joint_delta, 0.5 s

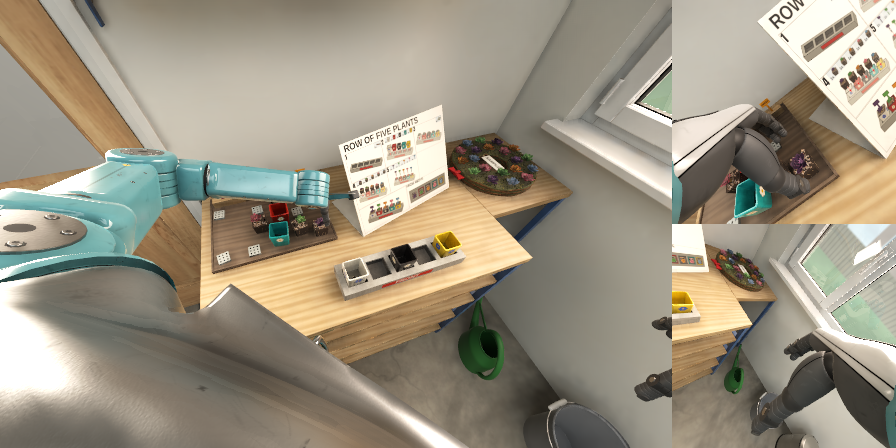R joints 25 50 -16 144 35 -113 61, 370 -291 293, 0 0 -100, 95 -31 0, 96, tips 15 -12 123, 21 106 124, 4 106 125. L joints 52 55 -76 110 24 -83 112, 464 320 127, 10 -8 -99, -66 -76 0, 71, tips 15 -3 124, 21 -90 125, 4 -89 125. Torso joints 465. Base. Head 32 52. Camera 91 40 655, 53 33 -78, 53 -85 0

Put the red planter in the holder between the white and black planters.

R500500500500500499500500t500500500i500500500 L494637507437567630372501t500500500i500500500m500500500 B500500500
